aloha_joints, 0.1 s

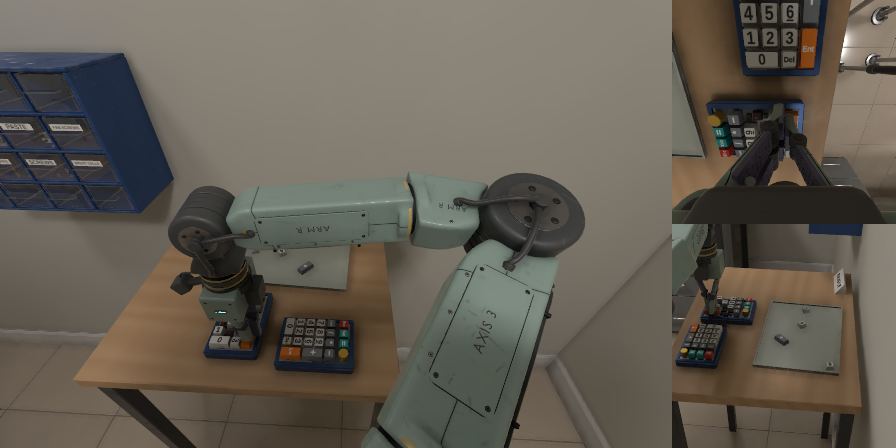R joints 49 108 -78 134 -69 86 5, 533 121 50, 1 0 -100, -99 15 -1, 0. Torso joints 569. Base. Camera 239 -9 511, 78 -7 -62, -10 -100 0
[0.859, 1.880, -1.354, 2.340, -1.209, 1.504, 0.082, 0.00, 0.569, 0.000, 0.000, 0.000]

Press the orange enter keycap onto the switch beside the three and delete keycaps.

[0.860, 1.884, -1.344, 2.337, -1.195, 1.508, 0.081, 0.00, 0.568, 0.000, 0.000, 0.001]
